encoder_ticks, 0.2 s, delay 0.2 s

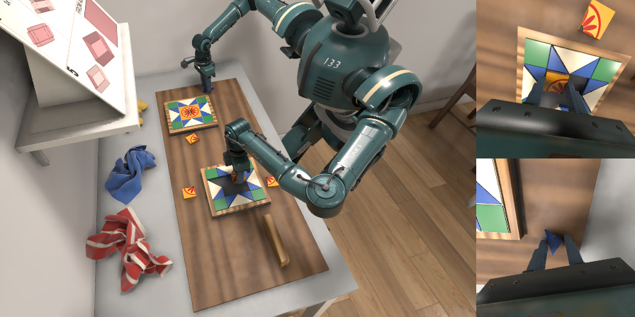R joints 64 93 -85 110 -97 70 11, 327 -467 30, 0 0 -100, 14 -99 0, 34. L joints 74 28 -87 105 75 -89 68, 413 68 52, 0 0 -100, 14 99 0, 40. Torso joints 330. Base. Camera 652 602 842, -26 -58 -77, -91 42 -1
2773,3102,1081,3305,950,2844,2176,34,2890,2365,1061,3238,2902,1034,2822,40,330,0,0,2048

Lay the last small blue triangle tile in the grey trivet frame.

2773,3102,1081,3306,949,2844,2177,21,2887,2358,1056,3237,2894,1034,2830,30,330,0,0,2048
